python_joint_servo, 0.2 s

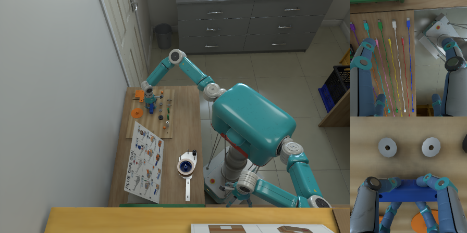R joints 82 112 -119 96 109 -53 -13, 272 -651 34, -1 1 -100, 100 3 -1, 37, tips 0 -25 122, 26 0 122, 0 25 122, -25 0 122. L joints 100 70 -65 112 -65 101 -23, 390 234 305, 0 0 -100, 0 -100 0, 126, tips 0 73 123, 73 0 123, 0 -73 123, -73 0 123. Torso joints 405. Camera 773 310 1476, -33 -44 -83, -75 66 -5
right.servo_j([1.433, 1.952, -2.083, 1.670, 1.897, -0.919, -0.227])
right.gripper.move(0.037)
right.move_thumb(0.000, -0.025, 0.122)
right.move_index(0.026, 0.000, 0.122)
right.move_middle(0.000, 0.025, 0.122)
right.move_ring(-0.025, 0.000, 0.122)
left.servo_j([1.746, 1.221, -1.135, 1.954, -1.136, 1.759, -0.393])
left.gripper.move(0.126)
left.move_thumb(0.000, 0.073, 0.123)
left.move_index(0.073, 0.000, 0.123)
left.move_middle(0.000, -0.073, 0.123)
left.move_ring(-0.073, 0.000, 0.123)
torso.move(0.405)

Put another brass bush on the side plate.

right.servo_j([1.438, 1.959, -2.075, 1.672, 1.894, -0.933, -0.235])
right.gripper.move(0.023)
right.move_thumb(0.000, -0.024, 0.122)
right.move_index(0.024, 0.000, 0.122)
right.move_middle(0.000, 0.023, 0.122)
right.move_ring(-0.023, 0.000, 0.122)
